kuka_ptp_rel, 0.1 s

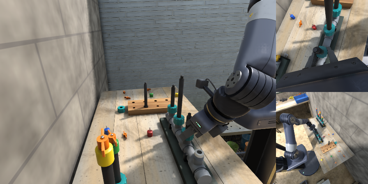R joints -49 48 82 -35 66 -54, 449 266 94, 29 -47 -83, -84 -54 0, 37. Torso joints 514. Base. Camera 628 636 401, -7 -92 -39, -99 10 -4

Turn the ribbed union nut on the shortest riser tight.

PTP_REL {A1 1.11, A2 1.95, A3 -3.96, A4 3.26, A5 4.75, A6 4.48}
GRIP(28.2)
